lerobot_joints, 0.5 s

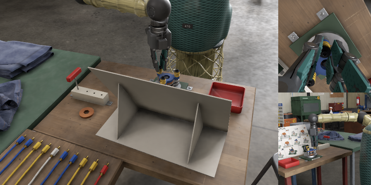R joints 109 28 85 98 107 92 -146, 722 7 117, 0 0 -100, -59 81 0, 17. Torso joints 427. Camera 1534 290 658, -71 -34 -62, -38 92 -7
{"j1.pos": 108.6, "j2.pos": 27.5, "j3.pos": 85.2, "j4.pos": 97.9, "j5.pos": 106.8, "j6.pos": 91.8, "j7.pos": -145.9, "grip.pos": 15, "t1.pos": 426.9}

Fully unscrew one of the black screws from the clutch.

{"j1.pos": 108.5, "j2.pos": 27.5, "j3.pos": 85.3, "j4.pos": 97.9, "j5.pos": 106.7, "j6.pos": 91.8, "j7.pos": -148.5, "grip.pos": 29, "t1.pos": 426.8}
